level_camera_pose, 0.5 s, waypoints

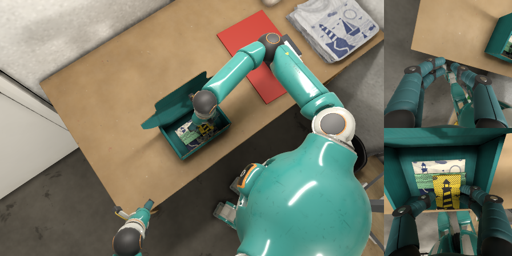R 43 1007 280, 2 100 1, 80 -2 60, 45, tips 0 -32 145, 12 30 146, -12 30 146. L -158 962 -32, 0 95 30, 60 -24 76, 10, tips 0 14 145, 12 -13 147, -12 -12 147. Base. Camera 1112, 0 97 25, 100 0 0
R511752320502600501580498560045t500500500i500500500m500500500 L460741242500595530560476576010t500500500i500500500m500500500 B500500500

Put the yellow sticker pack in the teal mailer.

R506752318501600501580499559030t500512497i500491498m500491498 L461740242500595530560476576010
